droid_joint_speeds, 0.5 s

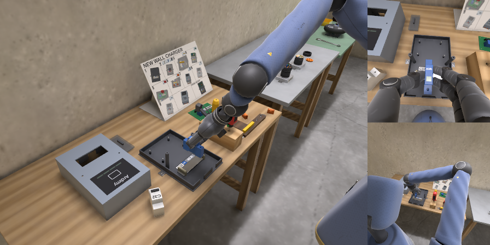R joints 119 -12 -103 111 -68 -12 -81, 583 353 149, 48 22 -85, 43 -91 1, 11, tips 0 -18 175, 15 16 177, -15 16 177. Torso joints 617. Base. Camera -64 713 790, 72 -35 -60, -42 -91 2

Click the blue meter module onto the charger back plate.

[-0.02, -0.02, -0.01, -0.02, 0.01, -0.02, -0.01, 1.00, 0.000, 0.000, 0.000, 0.000, 0.000, 0.000, 0.000, 0.000, 0.000, 0.000, 0.000, 0.000, 0.000]
